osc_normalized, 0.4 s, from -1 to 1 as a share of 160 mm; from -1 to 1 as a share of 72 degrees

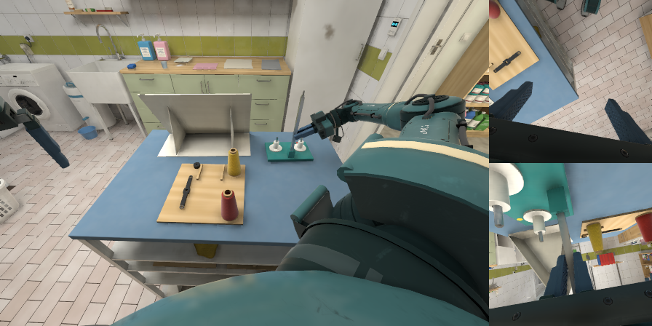R 371 -618 127, 61 64 -48, -73 68 -2, 11. L 460 69 318, 0 0 -100, 0 100 0, 110. Base. Head -44 42. Camera 90 -58 508, 54 -52 -67, -69 -72 0

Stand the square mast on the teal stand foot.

[0.001, -0.022, -0.005, 0.006, -0.004, 0.000, 1.00, 0.000, 0.000, 0.000, 0.000, 0.000, 0.000, -1.00, 0.000, 0.000, 0.000, 0.000, 0.000]
